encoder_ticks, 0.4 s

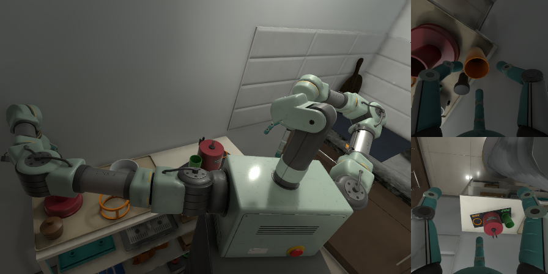R joints 111 41 -76 127 -105 127 136, 339 -160 1147, 0 0 -100, 0 100 0, 142, tips 0 -82 147, 71 41 147, -71 41 147. L joints 72 88 -74 62 -119 98 30, 345 744 948, 10 5 -99, 7 100 6, 71, tips 0 44 147, 37 -22 146, -38 -22 146. Torso joints 377. Base. Camera -342 305 1672, 78 -18 -60, -10 -98 17
3310,2510,1185,3488,850,3491,3598,142,0,-82,147,71,41,147,-71,41,147,2865,3048,1208,2749,689,3160,2388,71,0,44,147,37,-22,146,-38,-22,146,377,0,0,2048

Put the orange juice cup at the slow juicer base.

3310,2509,1185,3488,850,3491,3599,142,0,-82,147,71,41,147,-71,41,147,2844,3048,1198,2751,719,3123,2405,71,0,44,147,38,-22,147,-38,-22,146,377,0,0,2048
